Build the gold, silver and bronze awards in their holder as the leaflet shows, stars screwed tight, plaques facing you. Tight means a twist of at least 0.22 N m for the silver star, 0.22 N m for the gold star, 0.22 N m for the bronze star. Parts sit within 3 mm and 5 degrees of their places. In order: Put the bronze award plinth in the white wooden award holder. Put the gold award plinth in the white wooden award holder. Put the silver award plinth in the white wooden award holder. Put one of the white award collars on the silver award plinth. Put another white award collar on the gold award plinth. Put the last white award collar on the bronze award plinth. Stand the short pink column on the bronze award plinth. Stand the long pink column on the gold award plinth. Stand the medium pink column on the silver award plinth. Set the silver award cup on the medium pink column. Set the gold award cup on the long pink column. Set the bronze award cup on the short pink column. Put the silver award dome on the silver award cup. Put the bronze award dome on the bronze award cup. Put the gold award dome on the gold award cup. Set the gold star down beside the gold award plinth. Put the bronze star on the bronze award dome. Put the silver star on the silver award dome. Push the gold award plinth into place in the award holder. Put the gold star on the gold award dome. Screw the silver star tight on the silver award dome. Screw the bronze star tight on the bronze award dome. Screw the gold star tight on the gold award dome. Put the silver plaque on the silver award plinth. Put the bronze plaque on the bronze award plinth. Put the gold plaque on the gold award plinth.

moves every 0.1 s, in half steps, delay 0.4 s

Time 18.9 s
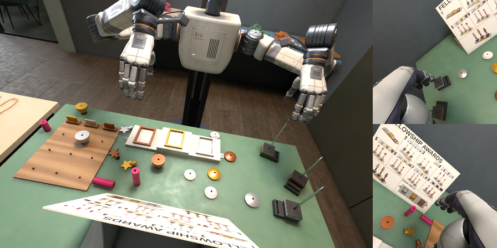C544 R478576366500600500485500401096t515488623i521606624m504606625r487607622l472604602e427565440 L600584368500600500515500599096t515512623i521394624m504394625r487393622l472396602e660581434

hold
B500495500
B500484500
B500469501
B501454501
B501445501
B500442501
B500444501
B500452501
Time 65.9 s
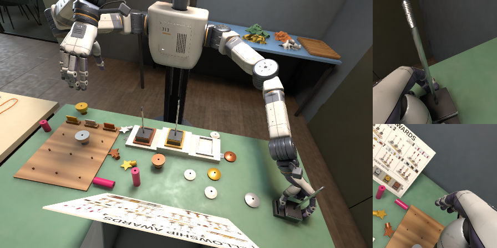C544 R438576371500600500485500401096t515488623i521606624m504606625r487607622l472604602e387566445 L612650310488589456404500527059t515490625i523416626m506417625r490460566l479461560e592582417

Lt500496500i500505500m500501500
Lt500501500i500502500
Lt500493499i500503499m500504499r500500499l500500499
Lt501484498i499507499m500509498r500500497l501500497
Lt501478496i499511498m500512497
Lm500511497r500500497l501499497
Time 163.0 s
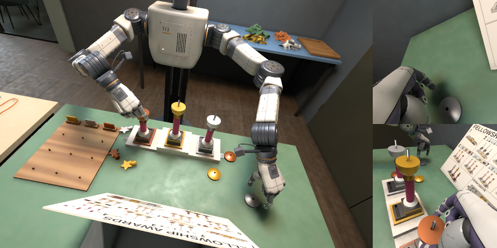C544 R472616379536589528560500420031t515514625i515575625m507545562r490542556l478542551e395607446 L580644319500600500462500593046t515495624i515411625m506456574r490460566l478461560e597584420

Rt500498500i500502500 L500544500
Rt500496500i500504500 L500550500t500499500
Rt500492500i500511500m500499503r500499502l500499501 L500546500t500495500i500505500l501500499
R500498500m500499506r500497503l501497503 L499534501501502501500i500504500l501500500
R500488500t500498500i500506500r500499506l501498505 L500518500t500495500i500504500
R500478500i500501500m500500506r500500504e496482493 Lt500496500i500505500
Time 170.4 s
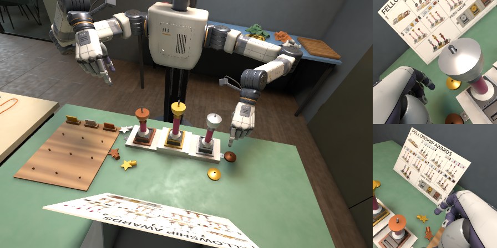C544 R447581383533594508517503402043t515507625i515587625m506544574r490540566l478539559e381585450 L560626366499600500524500597047t515495624i515411625m506456574r490460566l479461559e626576448

L504524499e499508499
Le500502500
L500500500
hold
hold
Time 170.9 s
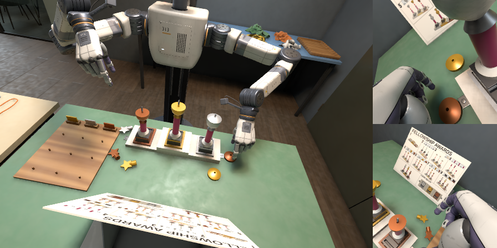C544 R448581383533594509517503402043t515507625i515587625m506544574r490540566l478539559e381585451 L568644366499600500514500599047t515495624i515411625m506456574r490460566l479461559e627580451

L500514500
L501528499
L503544500
L503546500t500498500i500501500
L501544501501500499500t500494500i500506500m500500499r500500499l500500499
L500532500t500499500i500501500m500501500r500500501l500499500
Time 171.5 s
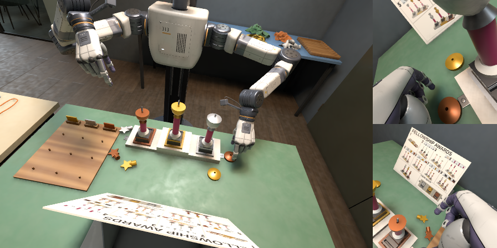C544 R448581383533594508517503402043t515507625i515587625m506544574r490540566l478539559e381585451 L568645366500600500514500599047t515495624i515411625m506456574r490460566l479461559e627580451

L500518500t500494500i500505500r500500499
Lt500501500i500499500m500500501r500500501l500500501
hold
Lt500495500i501505500
Lt500495500i500505500
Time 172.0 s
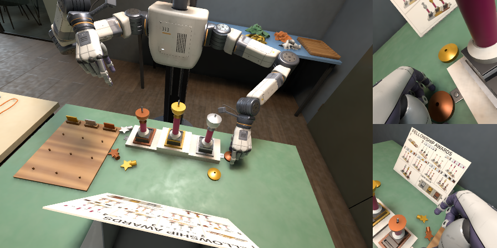C544 R448581383533594508517503402043t515507625i515587625m506544574r490540566l478539559e381585451 L568655366500600501514499599042t515492624i515414625m506456574r490460566l479461559e626583449

hold
Lt500496500i500505500
Lt500496500i500505500
L500506503i500505500
Lt500496500i500505500
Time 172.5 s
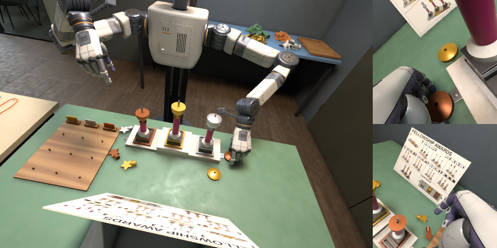C544 R447581383533594508517503402043t515507625i515587625m506544574r490540566l478539559e381585451 L568655366500600500514500599037t515488624i515417625m506456575r490460566l478461560e626584449

Lt500499500i501501500
Lt500495500i501506500m500500498r500500499l501500499
Lt501491499i502510499m500500497r500500497l501500497
L500502500t501489499i502512499m500500497
L500488500i501511499m500500497r500500497l501500497
L500466500t501488499i501513499m500500497r500500497l501500497
L500432500m500500497r500500497
L500406500
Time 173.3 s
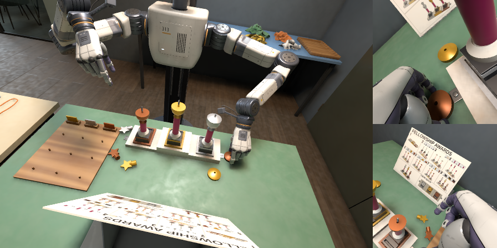C544 R447581383533594508517503402043t515507625i515587625m506544574r490540566l478539559e381585451 L568655366500600500514500599032t515485624i515420625m506456573r490460565l479461559e626584449

L500392500m500500497r500500497l500500498
L500384500
L497382503i501512498m500500497r500499497l500499498e504468504
Re497498503 L493382507e500466500
L480388514500502500500m500500497l500499499
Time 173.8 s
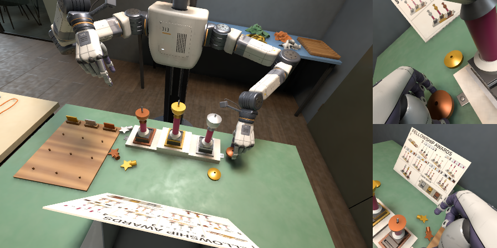C544 R448581383533594508517503402043t515507625i515587625m506544574r490540566l478539559e381585451 L568644366500600500514500599031t515485624i515422626m506456569r490460561l479461555e627581451

L465392524500504500500m500499498r499499499l500499499
L448406535500506500500
L435420545500506500500
L419436554501508499500i501511499m500499499r500499499l500499499
L413450557503510500500
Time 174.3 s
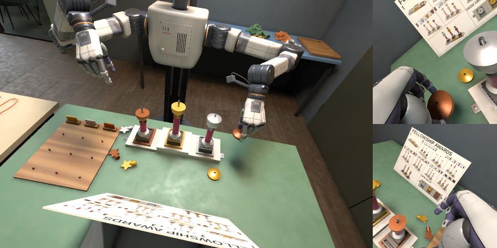C544 R448581383533594508517503402043t515507625i515587625m506544574r490540566l478539559e381585451 L567616368500600500514500599031t515485625i515422625m506456565r490459558l479460552e628574452

L405458551501512501500e469472458
L400460540500512500500e455464446
L395458522500512500500
L391460504501512499500
L392460484501510501500
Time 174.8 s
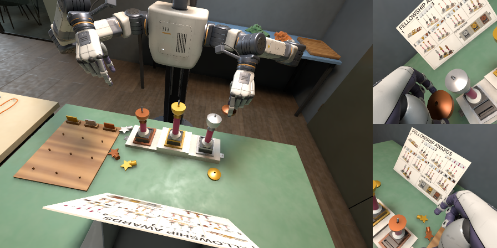C544 R448581383533594508517503402043t515507625i515587625m506544574r490540566l478539559e381585451 L551598379500600500520500598032t515485625i515421625m506455563r490458556l478458551e624569446

L393462469501510501500
L398466459500510500500e408468438
L397474455500510500500e405472444
L395492459499510501500e409484451
L393514466499508501500e412494456
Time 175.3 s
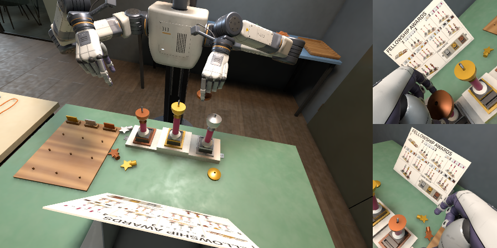C544 R447581383533594509517503402043t515507625i515587625m506544574r490540566l478539559e381585451 L525588383501600500530500595032t515485625i515421625m506455562r490458556l478458551e610561431

R500500500 L399542483499506501500
L408564496499504501500
L425578511
L440578518
L458560517
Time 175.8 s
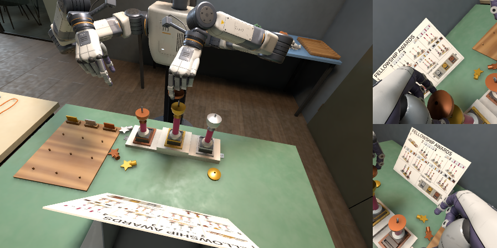C544 R447581383533594508517503402043t515507625i515587625m506544574r490540566l478539559e381585451 L500584374500600501537499593032t515485625i515421625m506455562r490458556l478458551e588555417

L473542512
L486522505500500500500
hold
hold
hold
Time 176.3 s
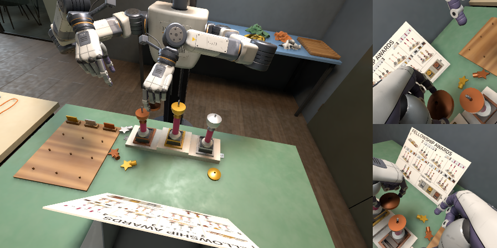C544 R447581383533594509517503402043t515507625i515587625m506544574r490540566l478539559e381585451 L483600375500600500539500592032t515485625i515421625m506455562r490458556l478458551e574562411

hold
L483500508499500501500
L467502515e473494495
L458502520499500501500e465490495
L461502517499500501500
L476508512
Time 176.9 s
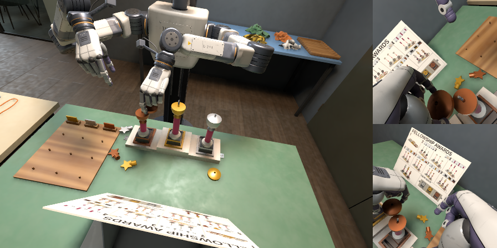C544 R447581383533594508517503402043t515507625i515587625m506544574r490540566l478539559e381585451 L481603376500600500539500592032t515485625i515421625m506455562r490458556l478458551e573563411

L490514504
L500518500
L500518500
L500524500
L500530500
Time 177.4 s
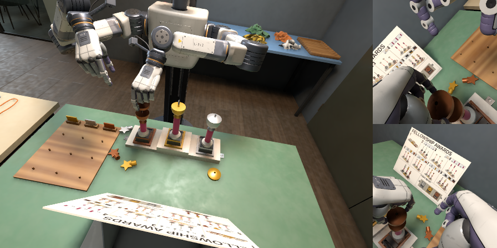C544 R447581383533594508517503402043t515507625i515587625m506544574r490540566l478539559e381585451 L473604379499600499539501592032t515485625i515421625m506455562r490458556l478458551e567562410

L500530500
L500524500
hold
hold
hold
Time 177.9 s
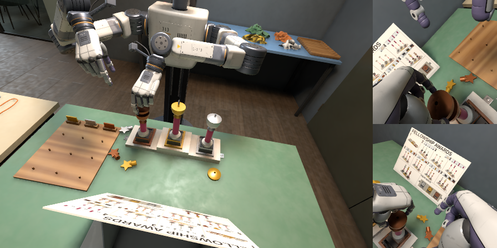C544 R447581383533594508517503402043t515507625i515587625m506544574r490540566l478539559e381585451 L473609380499600499539501592032t515485625i515421625m506455562r490458556l478458551e567565409

R503516492500500497500t500505500i500495500 Lt501491499i500509499r500499500
R506534480500498494500t500511500i500489500 Lt500497500i500503500
R511562465502496490500i500488500 Lt500501500i500499500r500501500
R517580454503494486500t499510500i500495500 Lt500503500i501497500r500501500
R520596445503494483500t499502500i500495500 Lt500505500i501495500
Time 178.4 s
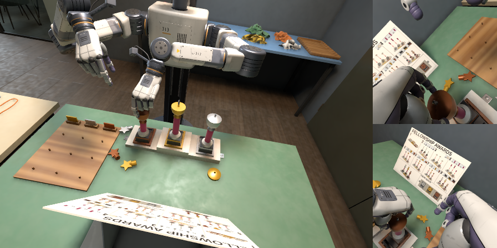C544 R447581383533594508517503402043t515507625i515587625m506544574r490540566l478539559e381585451 L473612380499600499539501592032t515485625i515421625m506455562r490458556l478458551e567567409

R520600443502494482500t500502500 L501498499t500503500i500498500m500501503r500501502l500501501
R519602441502494482500 L503482500t500508500i500492500m500501505r500500503l500501503
R519602441502496482500t501507499i501493499m500500499r500500499l501500499 L509466495i500494500m500500506r500501504l501503504
R521602441502494482500t500502500i500499500m499500500r500500501l501500500 L533464474500502500500m500500506r500501507l501501505
R521602441502494482500i500501500 L558476448500506500500i500499500m500500505r500501505l500501503e552492511
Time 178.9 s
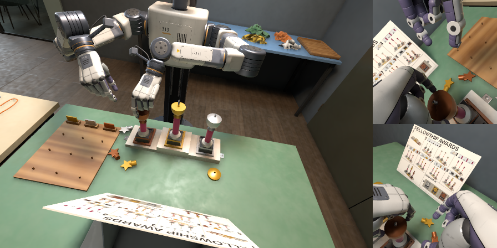C544 R451595374541590512521503402025t515519625i515575626m506544574r490540566l478539559e384594450 L473612380499600499539501592037t516488625i515418626m506455562r490458556l478458551e567567409

R523604440502494482500m500500501r500500501l500500501 L563498418500512500500m500501505r500500504l500500502e548506510
R523604440503496483500 L550516398500518500500t499500500r500500502l500500502e534516507
R520598445503496483500 L536530389500522500500r500500502
R516588450502496484500 L536532386500524500500l500500502
R511570465500496489500 L543536391500526500500
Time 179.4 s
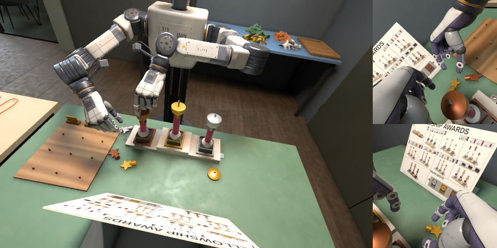C544 R456620360554583516527502404020t515522624i515571625m506544574r490540566l479539559e393607447 L478606375499600499541501591047t516496625i515411626m506456571r490460564l479461556e572565410

R509548480500498494500 L551536394499528501500l501500501
R503524492 L559538403497530500500
L568540411497530500500
L581544432497532500500
L595546452500532500500
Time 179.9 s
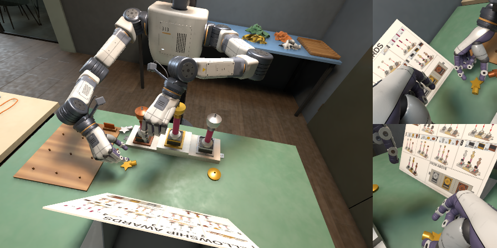C544 R461642348563574521531500405022t515521625i515572625m506544574r490540566l479539560e408613441 L489612350500600501556500583047t515496625i515411626m506456574r490460566l478461559e575571411

L609542482499532499500e545530515
L613538509499530499500e566526523
L612534532499528499500e584526534
L609532543500524500500e588524541
L606532548500522500500e585518541
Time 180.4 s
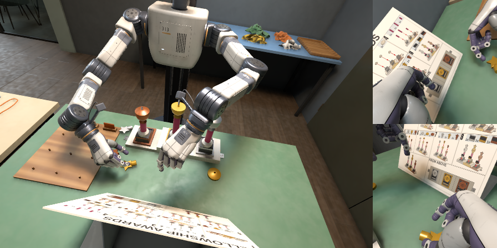C544 R461645347564574521531500405022t515521625i515572625m506544574r490540566l479539560e410614440 L506622330499600500575500566047t515496625i515411626m506456574r490460566l479461559e574580410

L603534548500522500500
L589548542501520499500
L571562532503516500500
L539560518
L518548508
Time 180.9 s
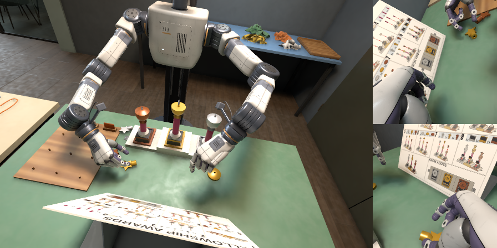C544 R461645347564574521531500405022t515521625i515572625m506544574r490540566l479539560e410614440 L533630337500600499588501547047t515496625i515411626m506456574r490460566l479461559e593586418

L501526501500502500500
L500510500
hold
hold
L500514500
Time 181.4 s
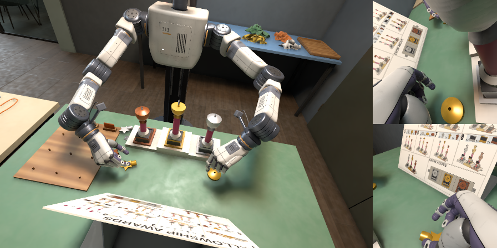C544 R461645347564574521531500405022t515521625i515572625m506544574r490540566l479539560e410614440 L547643343500600500593500537047t515496625i515411626m506456574r490460566l479461559e602592425

L500528500
L500546500
L499550499499498499500t500497500i499503500
L499546499i500504500r500500499
L500534500i500502500r499500500
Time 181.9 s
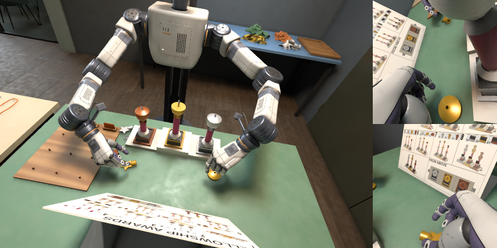C544 R461645347564574521531500405022t515521625i515572625m506544574r490540566l479539560e410614440 L548645344500600500593500537047t515496625i515411626m506456574r490460566l479461559e601593425

L500518500t500497500i500503500
Lt500502500i500499500
L500506500501500499500t500497500i500504500r500500499
Lt501492500i501509500m500500497r501500497l500500498
Lt501489500i501512500
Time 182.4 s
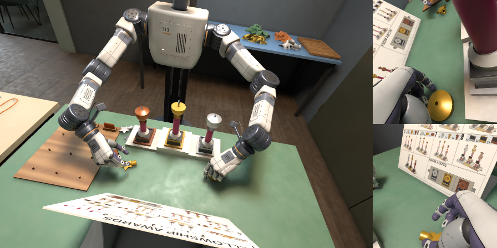C544 R461645347564574521531500405022t515521625i515572625m506544574r490540566l479539560e410614440 L547655343500600499593500538043t515493625i515414626m506456574r490460566l479461559e600597425

L501504501t501489499i501512499m500500497r500500497l501500497
L501488501t501489499i501512499m500500497r500500497e504486499
L501464501t500489498i500512498m500500497r500500497l501499498
L500426500m500500497r500500497l500500498
L499398501t500489499i501512499m500500497r500500497l500500498
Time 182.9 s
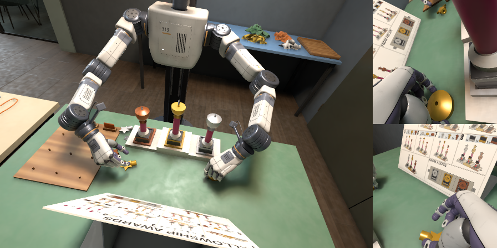C544 R461645347564574521531500405022t515521625i515572625m506544574r490540566l479539560e410614440 L547655343500600499593500538033t515486625i515420626m506456571r490460563l479461557e599598425

L493382504500498500500m500500497l500500498
L486380508500496500500m500500497r500499498l500499498e511448497
L477382513500494500500e511448500
L466384519501492501500m500499498r500499498l500499498e506448497
L451390527501488501500
